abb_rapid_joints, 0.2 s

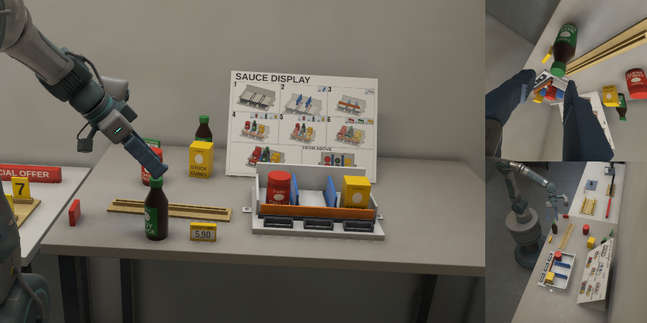R joints 32 -6 125 -47 52 91, 310 -343 168, -6 -64 -77, 100 -10 0, 52. Torso joints 22. Base. Camera -615 10 581, 78 -49 -38, -51 -86 5
MoveAbsJ [32.0,-5.6,124.6,-47.3,51.6,91.1], vmax, fine, tool0;
g_MoveTo 51.6;
Set_torso [21.9];
Set_base [0.0,0.0,0.0];

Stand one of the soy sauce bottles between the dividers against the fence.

MoveAbsJ [32.5,-4.8,125.6,-48.3,50.1,92.4], vmax, fine, tool0;
Set_base [0.2,-0.1,0.0];
